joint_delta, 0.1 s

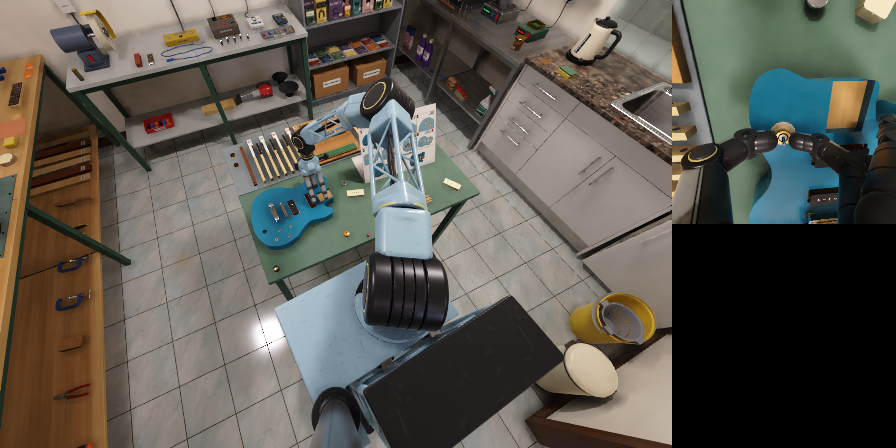R joints 34 85 42 75 -63 50 -148, 788 -115 51, -9 1 -100, -99 9 9, 12, tips 0 -20 158, 30 120 161, 0 16 160, -30 120 161. Torso joints 818. Camera -2 172 1112, 43 -23 -87, -48 -88 0

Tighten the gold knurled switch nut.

R474476444502581456614488t500502499i500494505m500498499r500499501
